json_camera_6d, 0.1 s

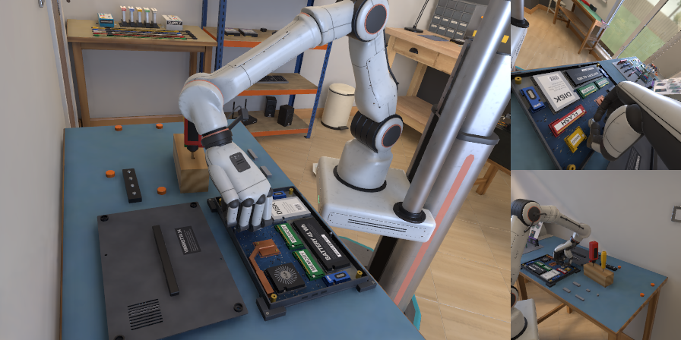R -29 124 808, -13 84 52, 72 44 -53, 0, tips 24 53 154, 26 78 155, 9 61 104, -14 57 93, -30 55 84. Base. Camera 1345, 13 -84 -52
{"arm": {"position": [-0.029, 0.124, 0.808], "rotation": [0.679, -0.309, 0.666, 0.723, 0.440, -0.533], "gripper": 0.000, "thumb": [0.024, 0.053, 0.154], "index": [0.026, 0.078, 0.155], "middle": [0.009, 0.061, 0.104], "ring": [-0.014, 0.057, 0.093], "little": [-0.030, 0.055, 0.084]}, "base": [0.000, 0.000, 0.000]}

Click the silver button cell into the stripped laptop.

{"arm": {"position": [-0.030, 0.127, 0.810], "rotation": [0.678, -0.310, 0.667, 0.724, 0.440, -0.531], "gripper": 0.000, "thumb": [0.025, 0.058, 0.152], "index": [0.027, 0.074, 0.153], "middle": [0.009, 0.061, 0.099], "ring": [-0.014, 0.057, 0.089], "little": [-0.029, 0.055, 0.080]}, "base": [0.000, 0.000, 0.000]}
